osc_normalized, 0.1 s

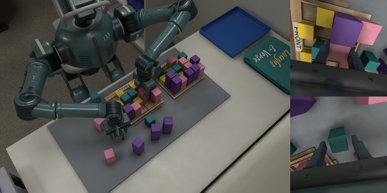R 473 -92 69, 0 0 -100, -11 -99 0, 57. L 360 115 100, 0 0 -100, 99 11 0, 37. Base. Camera 900 -227 1075, -45 29 -85, 53 85 1

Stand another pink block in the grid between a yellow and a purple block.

[0.000, 0.000, -0.016, 0.000, 0.000, 0.000, -0.04, 0.000, 0.000, -0.023, -0.005, 0.002, 0.007, 1.00, 0.000, 0.000, 0.000]
